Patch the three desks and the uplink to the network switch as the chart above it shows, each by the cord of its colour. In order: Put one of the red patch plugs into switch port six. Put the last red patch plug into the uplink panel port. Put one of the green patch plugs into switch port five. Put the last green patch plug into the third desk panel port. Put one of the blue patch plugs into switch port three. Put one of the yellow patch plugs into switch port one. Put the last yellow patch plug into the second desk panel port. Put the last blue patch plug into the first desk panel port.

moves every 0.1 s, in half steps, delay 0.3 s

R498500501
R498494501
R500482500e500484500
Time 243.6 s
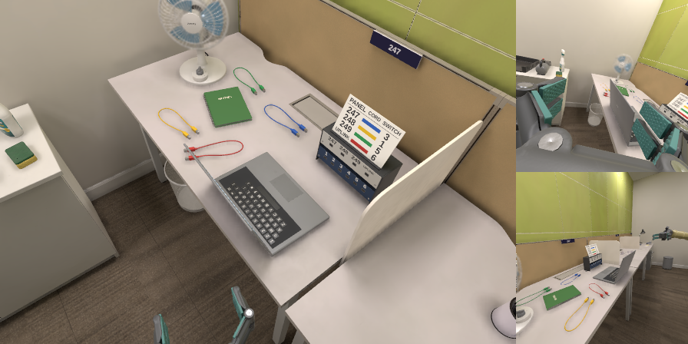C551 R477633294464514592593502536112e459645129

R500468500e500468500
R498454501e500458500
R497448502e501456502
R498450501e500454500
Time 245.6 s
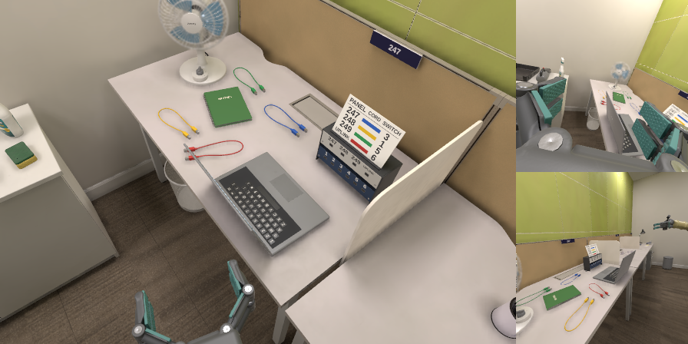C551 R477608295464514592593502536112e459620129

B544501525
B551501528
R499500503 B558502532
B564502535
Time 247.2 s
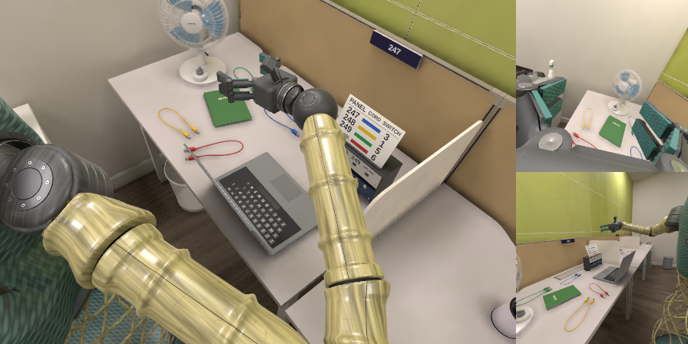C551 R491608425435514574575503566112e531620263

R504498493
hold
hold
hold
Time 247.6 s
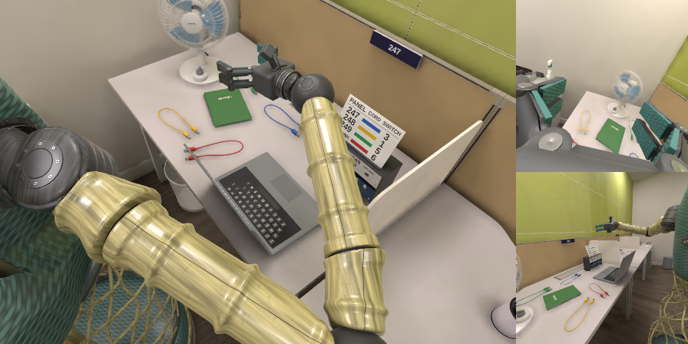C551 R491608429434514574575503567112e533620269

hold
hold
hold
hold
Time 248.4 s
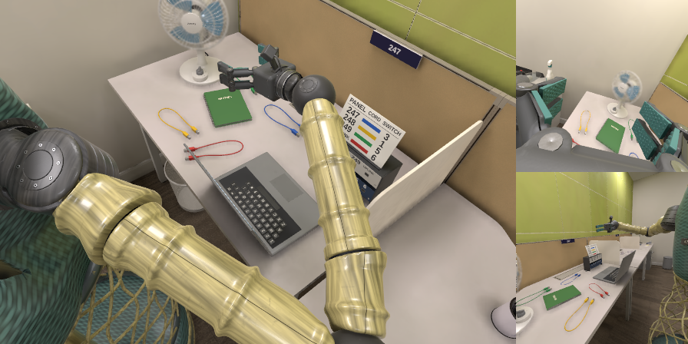C551 R491608429434514574575503567112e533620268

E439544
hold
hold
hold
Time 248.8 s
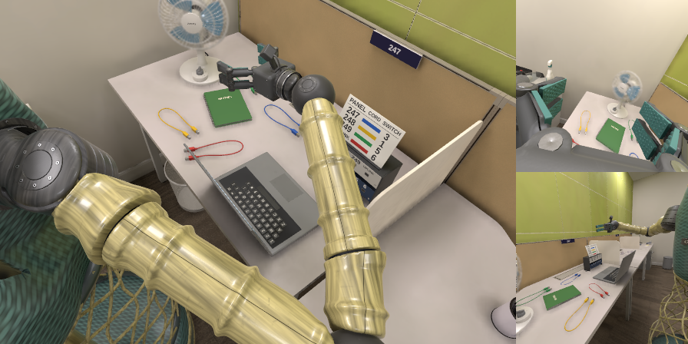C551 R491608429434514574575502567112e533620268

hold
hold
hold
hold
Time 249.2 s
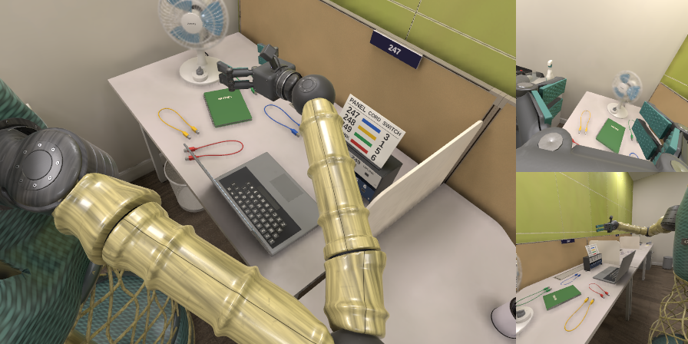C551 R491608429434514574575502567112e533620268

R486506511500490496500
R470516525497480490470
R455534541496470486500
R442552551495464484460
R434568558495462484460
R430584558496460481467
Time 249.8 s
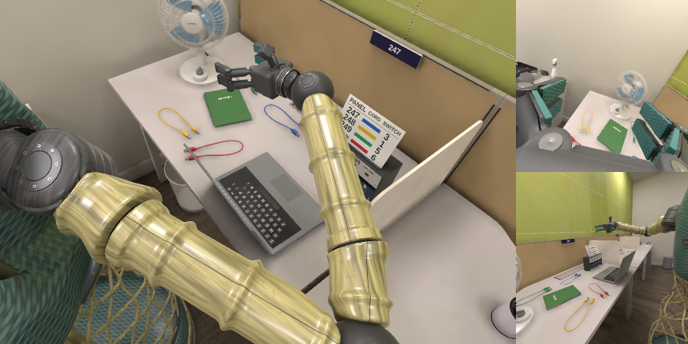C551 R488610431429517569570501572111e536618273

R432598554495460480500
R439604546495462480500
R444610531494462482500
R453616519494460482500
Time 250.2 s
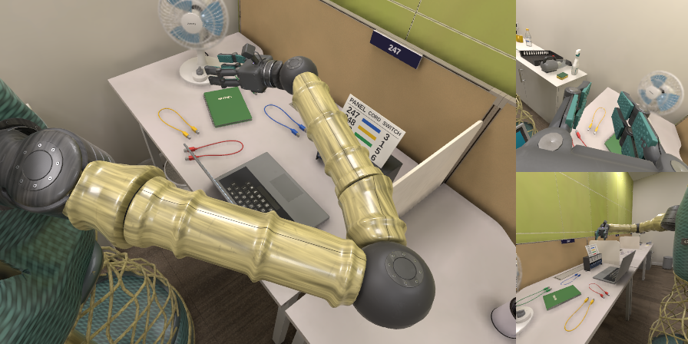C551 R475624443416528546546496588039e548607299

R461622509495460480500
R468624501495462480500e499490619
R474626488496462481500e495502605
R481626479497464483500e492506596
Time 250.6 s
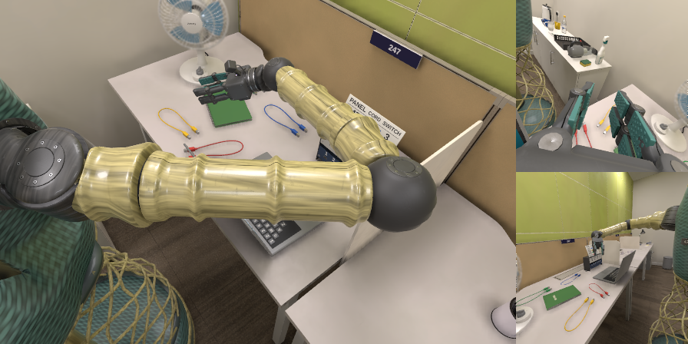C551 R463648450410540518518495598038e553597329

R485618479498470485500e488512586
R485610479497478488500e487516575
R487592482497484490500e490516557
R490568487499490494500e494518536
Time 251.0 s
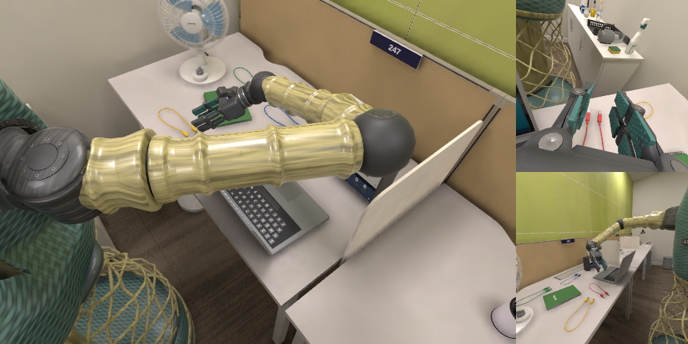C551 R457679448416553489486497599038e552597358

R493536492500496496500e496510516
R496512498e499500505
R498498501
hold
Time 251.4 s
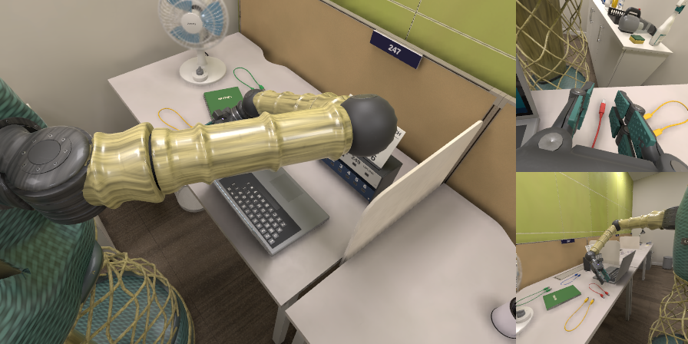C551 R455696445420556480475500597038e550600366

hold
hold
hold
hold
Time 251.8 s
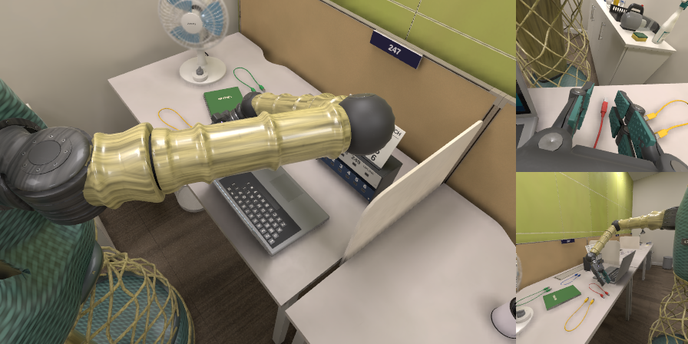C551 R455697444421557480475500597038e550600367

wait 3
R493508504
R485518509
R478528513
R479532515502502499486
R484530512
R489526504
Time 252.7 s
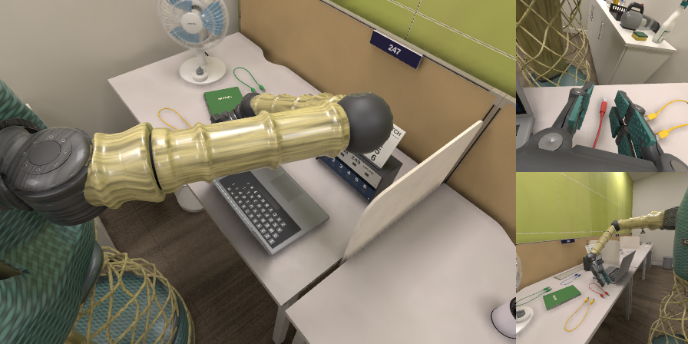C551 R453699445421557480475500597038e549601369

R494520501
R496514500
R495512499
R495510499
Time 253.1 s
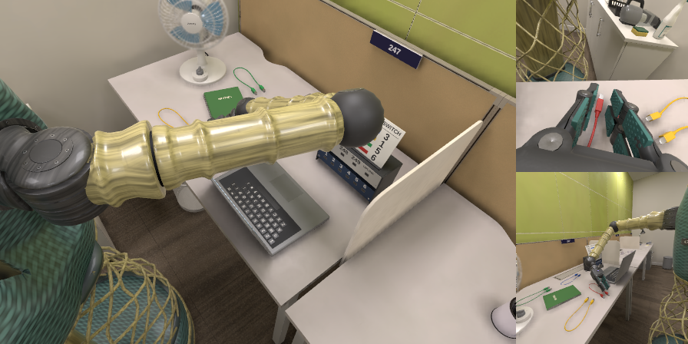C551 R450706447421558480476500597024e548603375

R496508500
R497506499
R497504499e501510495
R497504499500500500476e501512495
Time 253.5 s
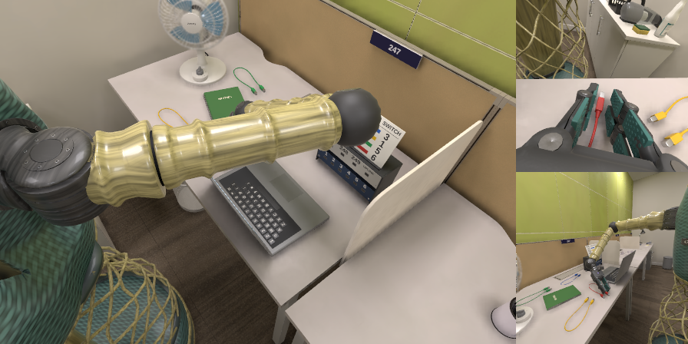C551 R449709447421558481476500597024e547604377

Re500504500
hold
hold
hold
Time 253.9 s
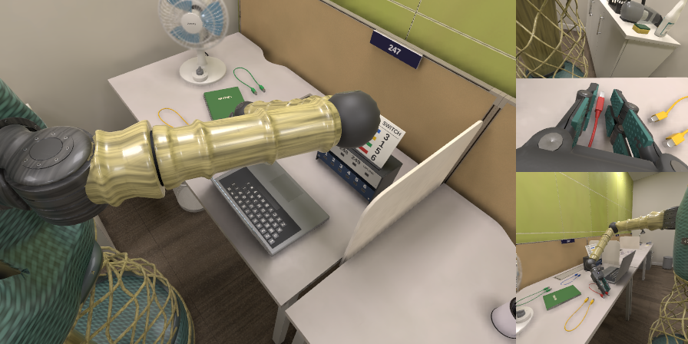C551 R449709447421558480476500597024e547606376

hold
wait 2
R510482497504492500500
R522460494510480497500
R538444489513466495500
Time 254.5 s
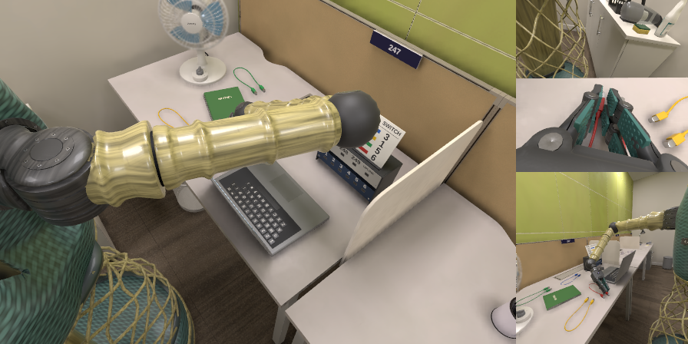C551 R449709447421558480476500597011e547605377

R549442485516452493500
R561450482522440494500e501470497
R569458480523432496500e497476507
R575468477520428498500e495478512
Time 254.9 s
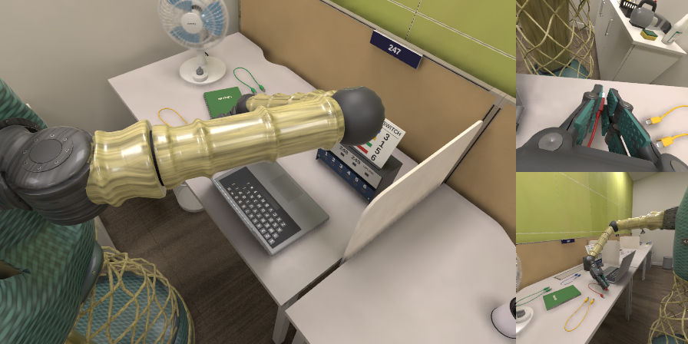C551 R455701445426561472459493591011e548599374

R576474476518426499500e495476512
R575480474514426501500e495482512
R577482473511424503500e495484512
R577484473508424505500e495486512
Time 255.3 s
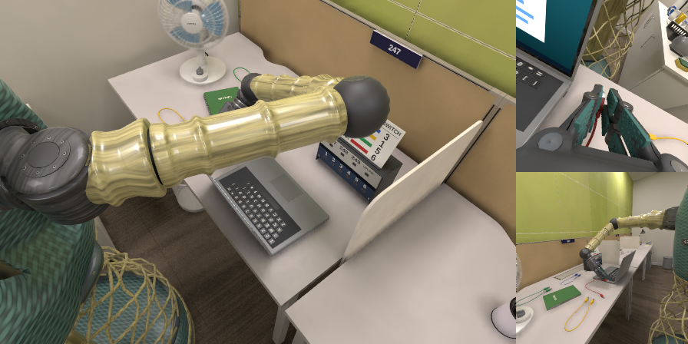C551 R468693442444569454426482565011e548595374

R574488472506424506500e497488507
R574490472502424508500e497490507
R575492469496424509500e500490500
R572494469493424511500e495474508
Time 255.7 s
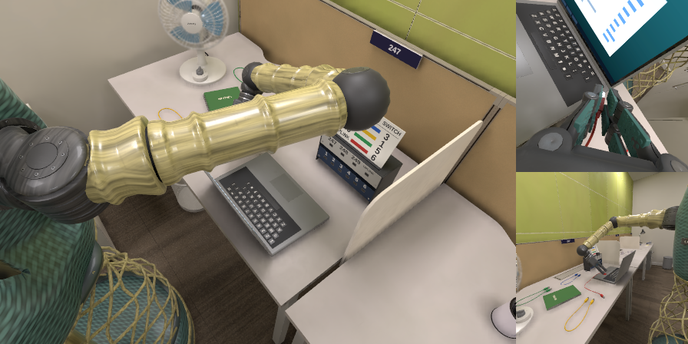C551 R486689435475573436404474509011e547591376

R569496468490424511500e488446519
R568494466486426511500e481428527
R566494466484426512500e474418534
R566498466479428512500e468414540
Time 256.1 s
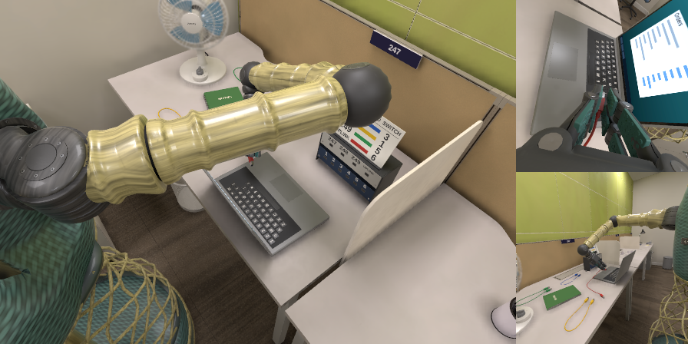C551 R500688429502571430413467464011e547589376

R566498463474430511500e471428533
R565500464471430510500
R563502460469430511500
R560504460464432510500e484468516
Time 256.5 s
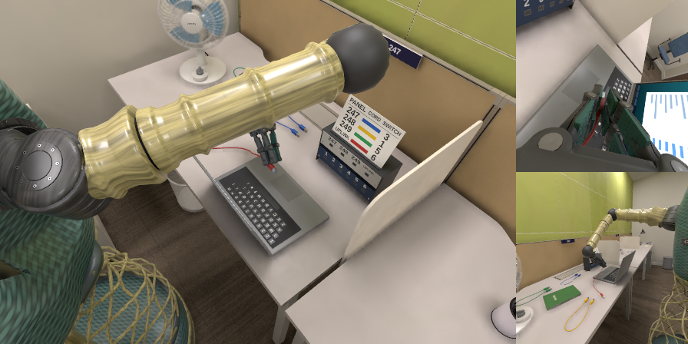C551 R515688422533565432446454430011e542573382

R558504461462436506500e472458535
R557504464459438506500e472466535
R556506462455438506500e478478529
R555510460453442503500e478488537
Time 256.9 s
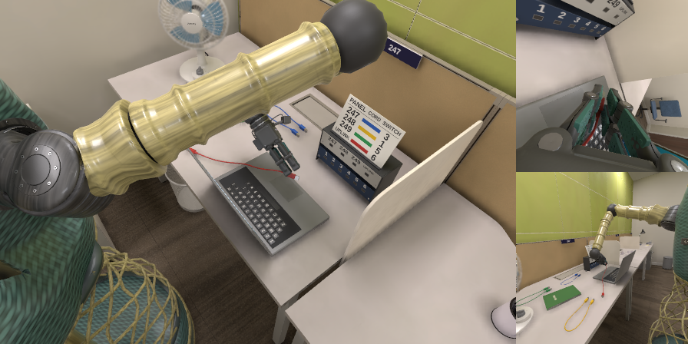C551 R530689412564553444493431428011e537563387

R556514462450442502500e476494542
R556516465448444498500e472502554
R556518469447448497500e472512559
R557524475451456496500e473524560
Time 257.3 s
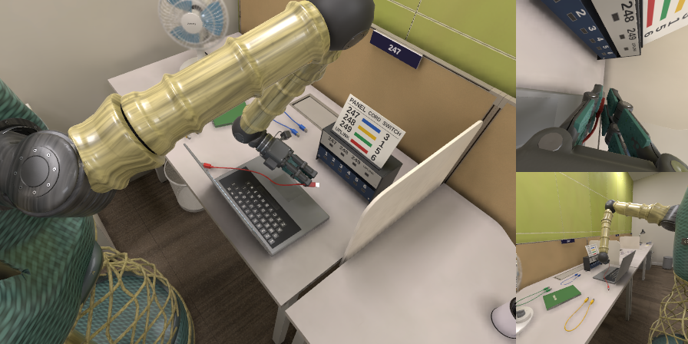C551 R541691405581541458519414452011e534560392

R560528483459462497500e474530555
R556530492470472497500e484532540
R544526499480482498500e492530526
R524514502490492499500
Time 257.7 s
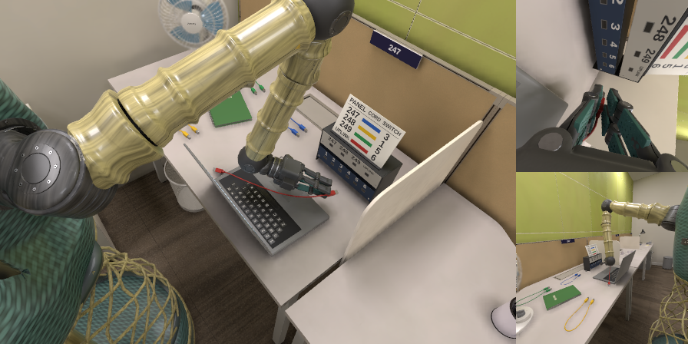C551 R555696398594527481527404501011e527564406

R507504500
hold
hold
hold
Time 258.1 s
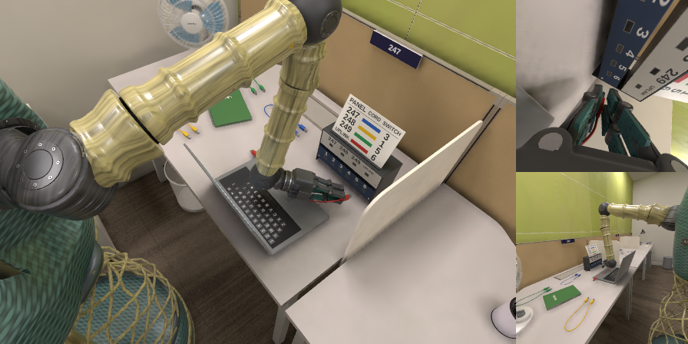C551 R563701398597523488525405516011e526568410

hold
hold
hold
hold
hold
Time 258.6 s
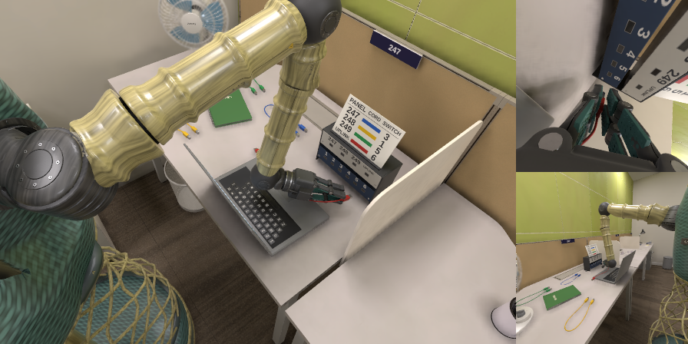C551 R563701398596524488525405516011e526568410

hold
R513504506502496496500
R526510512506490490500
R535514516508486486500e503538510
R539514519511486487500e506538506
R534510517508490490500e503530505
R524506516503494493500e502516503
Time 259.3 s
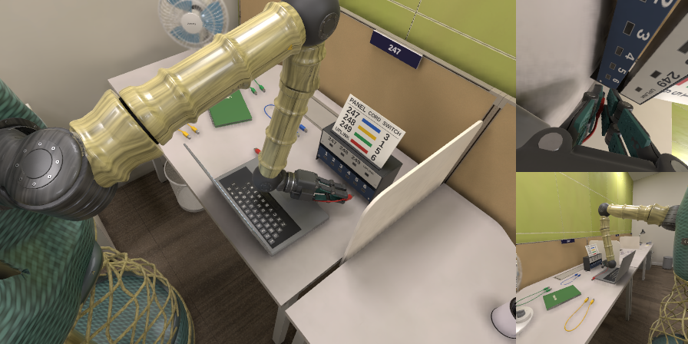C551 R567702400598519493520403514011e526573412

R517502513501496497500
R512500509
R511500507
R509502507
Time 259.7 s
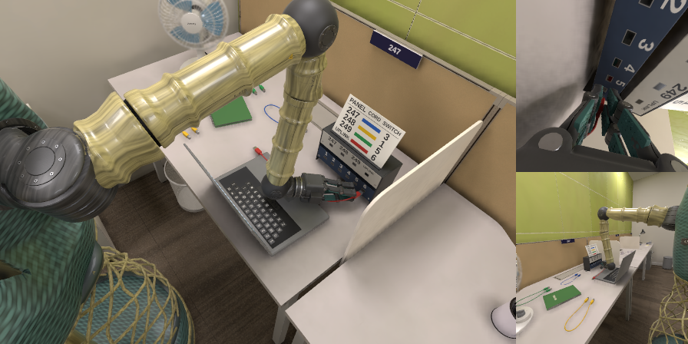C551 R574704403599513500513401511011e527577412

hold
hold
hold
hold
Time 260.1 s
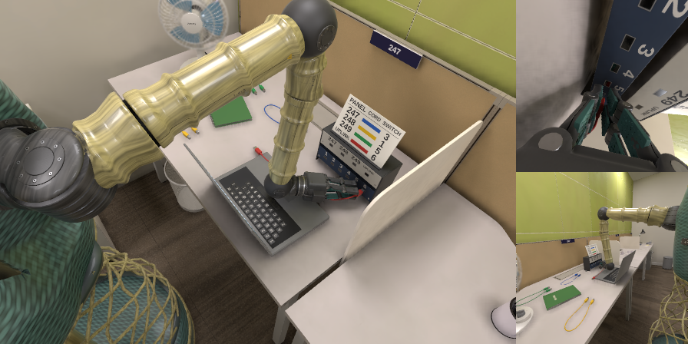C551 R575704404599513500513401511011e526577413

R503502501501498502506
hold
R503502501505498504507
R504502502506500506500
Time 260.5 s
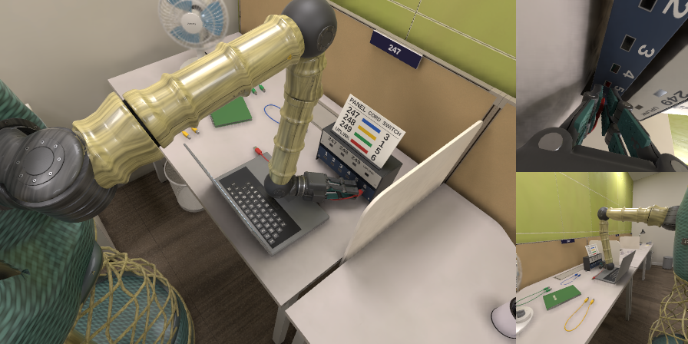C551 R575705404599513500512401511011e526577413

R505504501507500508500
R507504503508500505500
R508504505506498506500
R509502507e508492486
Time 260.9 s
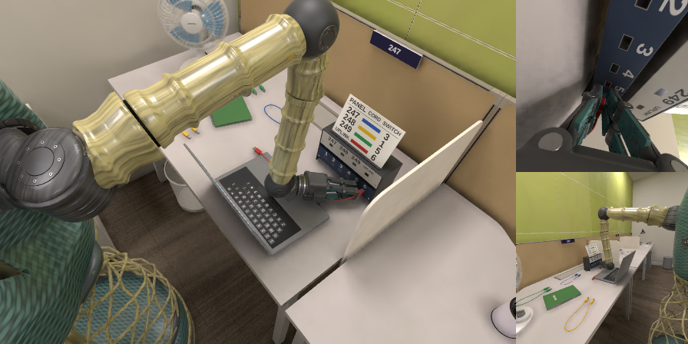C551 R575705404599516501515401507012e527576411

R507502503502500503500
R507502503
hold
hold
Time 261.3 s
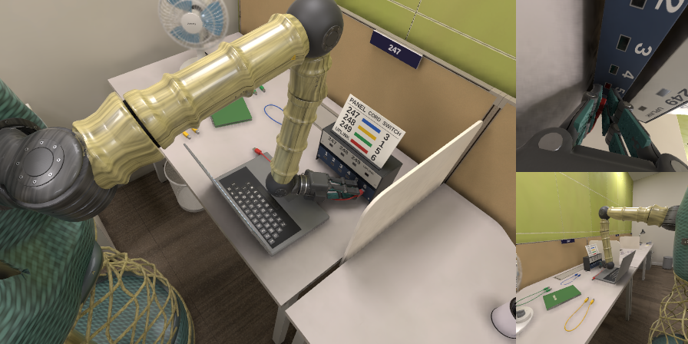C551 R576705405598518502518402504012e529575409

R505502501500492500500
R504502500500484500500
R502502499501480502500
R499502498501476502500e484506524
R499502498500476500500e468516547
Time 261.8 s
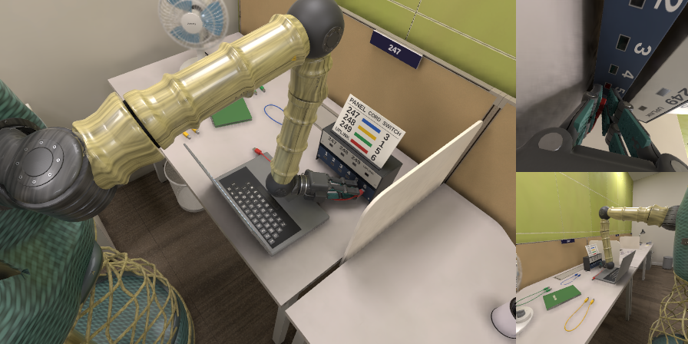C551 R576705405598517503517402504012e528575409

R497502499500478500492e461520556
R497500499500484500500e464518549
Re474512534
R501502502500500500500e479508527
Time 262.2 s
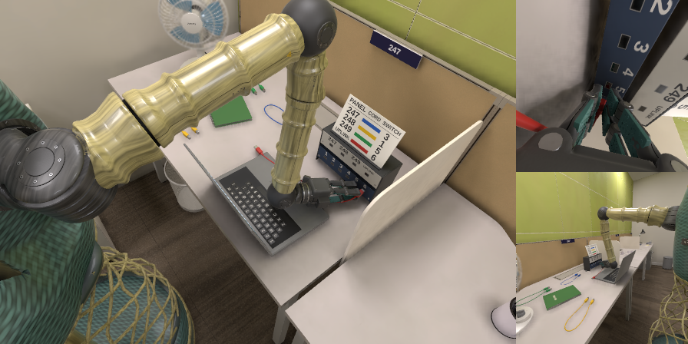C551 R576705404596517521516401506013e523578417

R503502505501504502500e478506525
R507502508e478502525
R512502509e480506521
R516502511500496500500e488504514
